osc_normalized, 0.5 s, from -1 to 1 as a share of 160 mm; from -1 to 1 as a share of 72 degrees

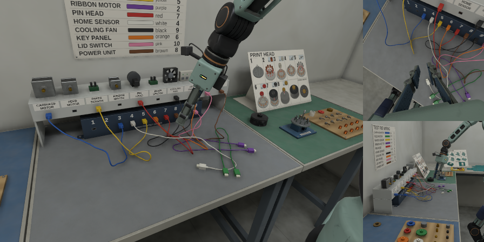R 503 -118 968, 31 18 -93, 52 -85 1, 25. Base. Camera 86 258 1263, 66 -58 -49, -63 -77 6

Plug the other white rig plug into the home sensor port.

[-0.462, -0.295, -0.295, -0.022, 0.019, 0.266, 0.64, 0.000, 0.000, 0.000]
